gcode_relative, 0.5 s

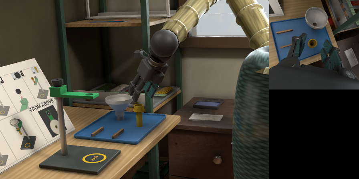R 557 -141 137, 53 -31 -79, -50 -87 1, 56. Camera -51 1120 487, 44 -87 -24, -90 -44 -5

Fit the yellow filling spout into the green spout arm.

G91 G1 X12.6 Y-5.9 Z-16.5 A0.1 B-0.5 C-0.5 S56.1
